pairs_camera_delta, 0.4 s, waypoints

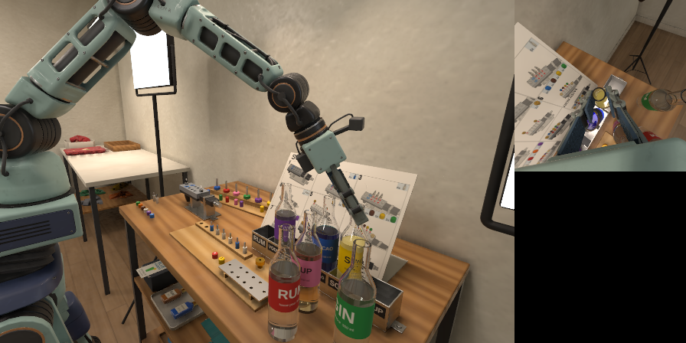R 206 83 536, 52 83 18, -6 25 -97, 26. Base. Camera 422, 1 -97 -24

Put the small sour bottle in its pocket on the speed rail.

position x=-1 y=+3 z=+1 rotation rx=+0.1 ry=-0.9 rz=-0.4 grip=-26 | base forward=+0 left=+1 turn_left=+0.0
